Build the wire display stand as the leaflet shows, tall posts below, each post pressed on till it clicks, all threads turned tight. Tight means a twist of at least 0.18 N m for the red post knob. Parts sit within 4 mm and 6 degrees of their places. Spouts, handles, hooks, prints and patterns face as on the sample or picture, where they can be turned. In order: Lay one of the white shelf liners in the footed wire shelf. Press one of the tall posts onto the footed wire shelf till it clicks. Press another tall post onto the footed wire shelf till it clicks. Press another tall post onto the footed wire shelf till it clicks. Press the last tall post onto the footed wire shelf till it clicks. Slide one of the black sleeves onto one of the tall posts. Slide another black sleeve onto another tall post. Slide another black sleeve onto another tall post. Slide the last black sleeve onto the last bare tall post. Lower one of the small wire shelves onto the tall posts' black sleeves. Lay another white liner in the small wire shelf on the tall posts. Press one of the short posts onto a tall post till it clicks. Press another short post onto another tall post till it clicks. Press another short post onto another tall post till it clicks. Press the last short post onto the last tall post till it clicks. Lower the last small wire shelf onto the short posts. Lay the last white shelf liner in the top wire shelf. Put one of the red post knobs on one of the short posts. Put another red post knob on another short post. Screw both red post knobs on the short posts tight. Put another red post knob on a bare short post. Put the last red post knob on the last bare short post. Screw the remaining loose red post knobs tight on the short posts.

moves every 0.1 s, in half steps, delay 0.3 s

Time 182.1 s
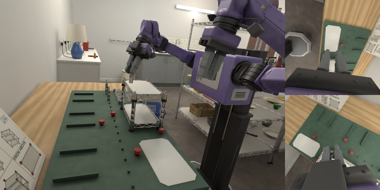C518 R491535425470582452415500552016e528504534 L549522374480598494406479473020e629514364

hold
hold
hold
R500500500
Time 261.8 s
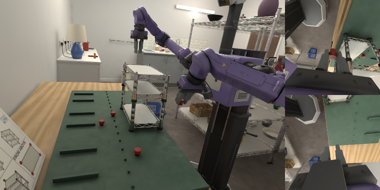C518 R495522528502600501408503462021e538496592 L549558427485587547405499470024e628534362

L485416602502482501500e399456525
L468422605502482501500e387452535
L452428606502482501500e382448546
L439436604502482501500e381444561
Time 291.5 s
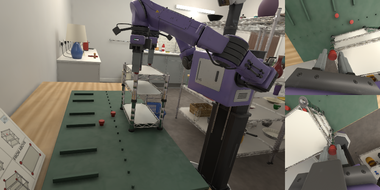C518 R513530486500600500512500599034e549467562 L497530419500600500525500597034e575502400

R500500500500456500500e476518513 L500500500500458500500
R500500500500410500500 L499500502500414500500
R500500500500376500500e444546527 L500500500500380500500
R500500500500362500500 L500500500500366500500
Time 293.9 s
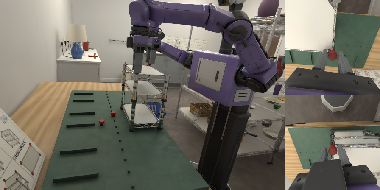C518 R513530486501600500553500415034e519505565 L498530419500600500527500404034e581482413

hold
R501500498500494500466 L500500500500494500466
hold
hold
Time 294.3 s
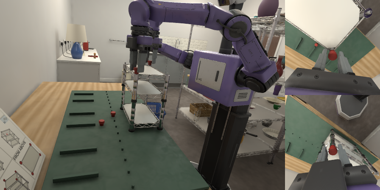C518 R513530487500600500589500454034e518507564 L497530419500600500571500429034e581480417

L502500501
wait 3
R500500500500546500500 L502500501500544500500
R500500500500592500500 L502500501500588500500
R500500500500626500500 L502500501500622500500e497516469
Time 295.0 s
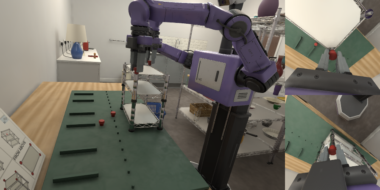C518 R513530486500600500589500455024e518507564 L497530419500600500572500431024e581480417

R500500500500640500500 L502500501500636500500
R500500500500644500500e526452516 L502500501500640500500
R500500500500644500500 L502500501500640500500
R500500500500644500500 L502500501500640500500
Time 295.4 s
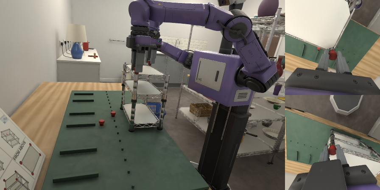C518 R513530486500600500565500424024e520503565 L497530419500600500542500409024e581481415

R500500500500644500500e529452508 L502500501500640500500
R500500500500646500500 L502500501500640500500
R500500500500646500500e532454503 L502500501500642500500e491528471
R500500500500646500500 L502500501500642500500
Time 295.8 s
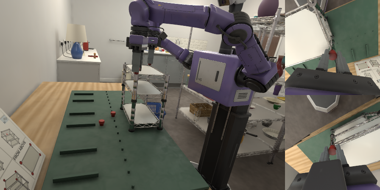C518 R513530486501600500490500400024e525495567 L497530419500600500467500406024e581484410

R500500500500644500500e536454498 L500500500500642500500
R500500500502644501500 L500500500500640500500
R500500500500644500500e540452492 L500500500500640500500
R502500501500646500500 L500500500500640500500
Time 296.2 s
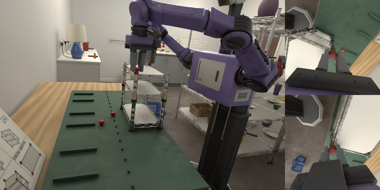C518 R513531486500600499420500440024e530487568 L497530419500600500410500457024e580488406

R502500501500646500500e545450488 L500500500500640500500e488534482
R502502501500646500500 L500500500500638500500
R502502501500644500500e549452479 L500500500500638500500
R502502501500644500500 L500500500500638500500
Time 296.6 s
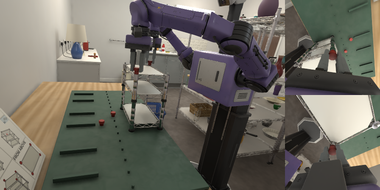C518 R513531486500600499401500517024e537479567 L498530419500600500406500534024e578492403

R502502501500644500500e547462475 L500500500500640500500e486536492
R502502501500646500500e530476482 L500500500498640499500
R502502501501638498510e515488489 L500500500498632499510
R502500501501600498500 L499500502498594499500
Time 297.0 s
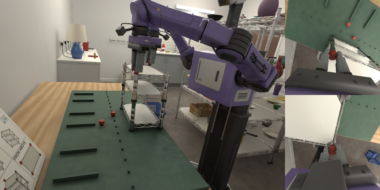C518 R513531486499600500445500584024e545471564 L498531419499600500457500590024e577498400

Re501498498 L499500502500552500500
L500500500500520500500
R501500498500498500500 L501500498500498500500
R500500500500456500500 L501500498500458500500
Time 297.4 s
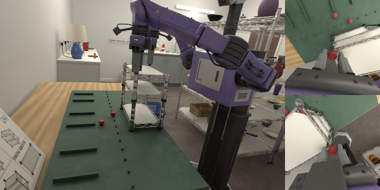C518 R513531487500600500518500598034e549467562 L498531419500600500528500596034e574503399

R500500500500410500500e462530520 L500500500500414500500
R500500500500376500500 L500500500500380500500e509474504
R500500500500360500500 L499500502500366500500
R500500500500356500500e448552522 L500500500500362500500
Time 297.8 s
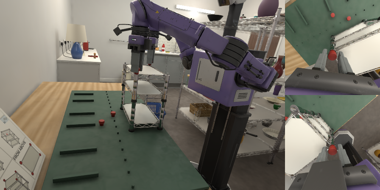C518 R513531486500600500521500598034e548468562 L498531419500600500531500595034e574503399

R500500500500356500500 L500500500500360500500
R500500500500356500500e451554514 L501498498500360500500
R500500500500354500500 L500498500500360500500
R500500500500354500500 L500500500500360500500e511472512
